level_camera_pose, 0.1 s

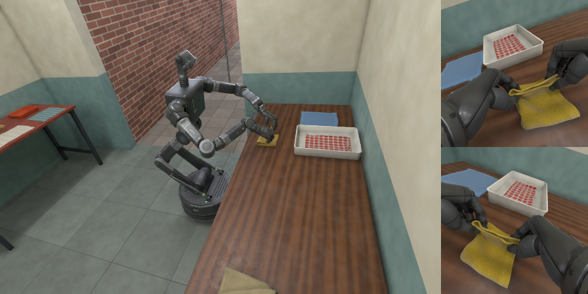R 204 930 1344, 17 92 36, 95 -5 -31, 1, tips 16 34 126, 23 49 125, 4 50 125, -12 45 121, -28 49 109. L 233 927 1436, -8 91 -40, -95 6 32, 0, tips 14 -43 123, 26 -56 126, 5 -56 125, -12 -49 122, -27 -51 110. Base. Camera 986, -8 58 81, 99 13 0
R551732586517592536595495469001t500500500i500500500m500500500r500500500l500500500 L558732609492591460405506532000t500500500i500500500m500500500r500500500l500500500 B500500500

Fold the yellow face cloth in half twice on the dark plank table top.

R553735585510592538595503469000t501523492i498490496m501496497 L561734609485592463405498532000t505472485i494519491m500511495r500499500
